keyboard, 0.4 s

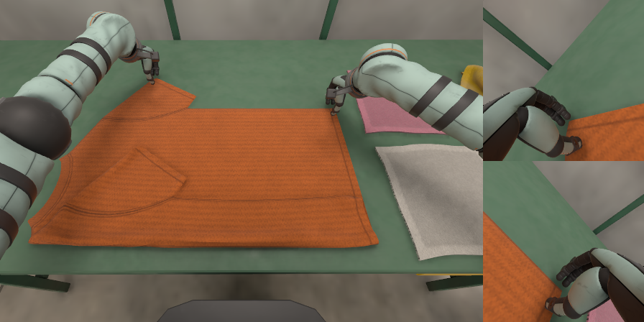R 241 441 468, 0 100 0, 0 0 100, 28, tips 13 19 105, 18 60 105, 3 59 105. L -261 441 594, 0 100 0, 0 0 -100, 28, tips 13 -19 105, 18 -60 105, 4 -59 105. Base. Head 0 45. Camera 1292, 0 83 55, 100 0 0

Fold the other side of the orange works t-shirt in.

R> f16 L> f17
